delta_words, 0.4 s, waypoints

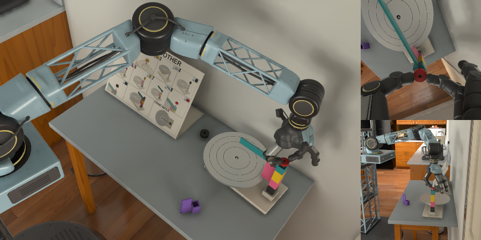R 396 997 704, 4 100 -5, 96 -3 29, 23, tips 0 -26 158, 30 95 176, 0 20 160, -30 95 176. Base. Camera 2026, 4 76 65, 100 -6 0

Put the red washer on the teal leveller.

R left 1 down 13 tipaway 0 close 15t500509495i500500500m500486493r500501500 B500500500
